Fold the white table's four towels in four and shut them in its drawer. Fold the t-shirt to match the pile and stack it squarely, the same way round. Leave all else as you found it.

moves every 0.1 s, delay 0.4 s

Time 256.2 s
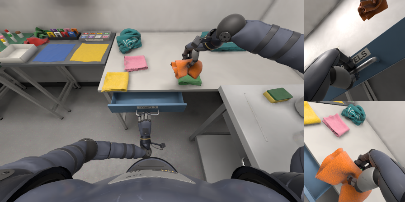C557 R546591362500600499456501590018t519535623i520568625m504568624r488565622l472566609e620546293 L496664330497528596500596472000t515458622i519448623m505448622r487446622l471442610e433626270 E500556

Lt504464479l499504499 B486500500
Lm500501500r500503499
L498497502i499516492m500504498r501504498l500503500
hold
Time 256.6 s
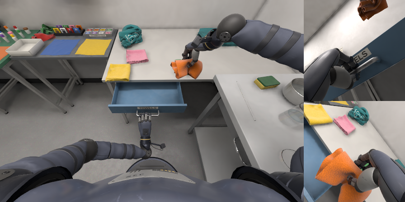C557 R546590363500600500456500590018t519535623i520568625m504568624r488565622l472566609e620546294 L496663330497527596500596473000t517459622i524450623m505449622r488448621l473443609e433626270 E500556

Ll501504499
Lm500502498r500503499l501505499
Li498515492
Ll500504499
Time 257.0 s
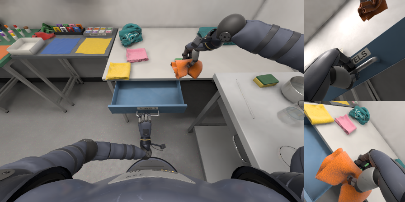C557 R546591363500600500456500590018t519535623i520568625m504568624r488565622l472566609e620546290 L496663329497527596500596473000t516458622i520450623m505450622r488449621l472443610e433626267 E500556

Lm500501499l500505499
hold
L500499499500500500500
L500499497l500504499
